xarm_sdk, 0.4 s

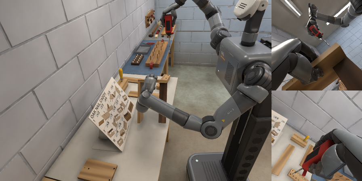R 392 -338 563, 0 0 -100, 94 -34 0, 35, tips 17 22 123, 26 74 124, 6 74 125, -15 70 121. L 508 -96 290, -23 -89 -40, 17 37 -92, 9, tips 17 -34 123, 25 -60 125, 6 -59 124, -13 -57 121. Base. Camera 560 871 892, 6 -82 -57, -100 -2 -8
right.set_servo_cartesian([391.8, -337.5, 563.4, 179.9, -0.1, 69.8])
right.set_gripper_position(310)
right.move_thumb(16.6, 22.3, 123.2)
right.move_index(26.0, 74.0, 124.3)
right.move_middle(5.6, 73.6, 124.6)
right.move_ring(-14.7, 70.3, 120.7)
left.set_servo_cartesian([508.0, -96.3, 289.8, -113.4, 3.6, 163.9])
left.set_gripper_position(79)
left.move_thumb(17.3, -33.8, 122.9)
left.move_index(24.7, -59.9, 125.0)
left.move_middle(5.6, -58.5, 124.2)
left.move_ring(-13.5, -57.0, 120.6)
base.move(0.0, 0.0, 0.0)

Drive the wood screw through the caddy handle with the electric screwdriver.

right.set_servo_cartesian([391.6, -337.2, 564.6, 179.9, 0.0, 69.8])
right.set_gripper_position(178)
right.move_thumb(23.6, 72.3, 98.3)
right.move_index(26.0, 54.2, 119.3)
right.move_middle(5.6, 47.6, 112.7)
right.move_ring(-16.7, 65.1, 119.6)
left.set_servo_cartesian([526.7, -22.6, 288.4, -98.4, 3.8, 164.5])
left.set_gripper_position(0)
left.move_thumb(25.6, -80.5, 93.0)
left.move_index(22.1, -29.2, 108.6)
left.move_middle(5.6, -43.7, 116.4)
left.move_ring(-13.5, -50.0, 117.7)
